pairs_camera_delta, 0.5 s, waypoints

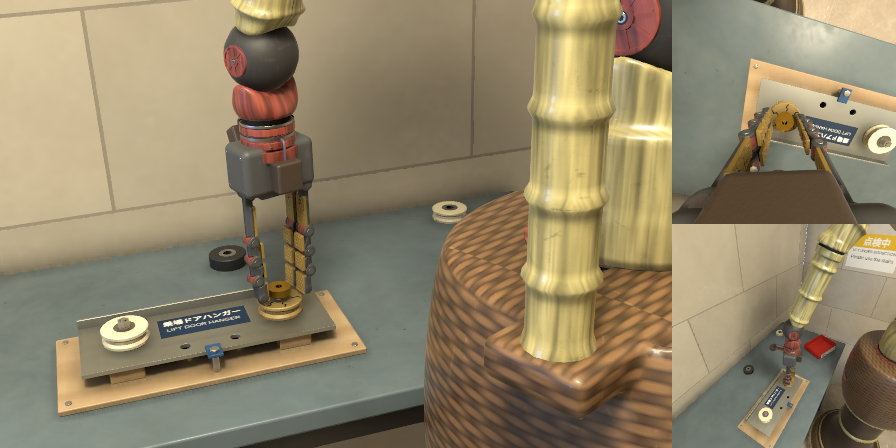R -69 67 1063, 5 92 40, -83 26 -50, 40. Camera 557, -5 -92 -39

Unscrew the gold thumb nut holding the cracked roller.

position x=-1 y=+0 z=+0 rotation rx=+2.4 ry=+44.1 rz=+19.0
